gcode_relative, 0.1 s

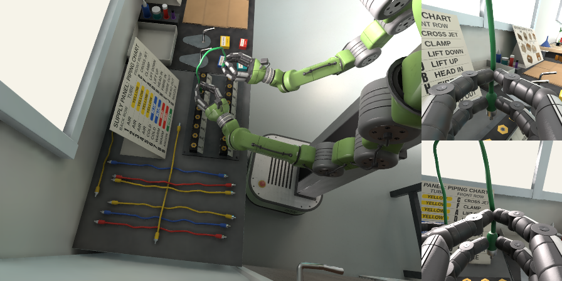R 480 -80 1003, 99 5 16, 3 -99 15, 0, tips 18 -4 146, 18 9 148, -18 11 146, -18 -11 146. L 555 15 947, 74 -67 2, -67 -74 7, 0, tips 18 8 147, 18 -5 146, -18 -11 145, -18 11 145. Base. Camera 405 560 1776, 7 -38 -92, -97 -24 3

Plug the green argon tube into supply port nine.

T1 G91 G1 X-6.6 Y3.4 Z-5.6 A0.7 B0.0 C0.5 S0.0
T2 G91 G1 X3.3 Y-9.2 Z-0.5 A0.3 B-0.3 C-3.0 S0.0
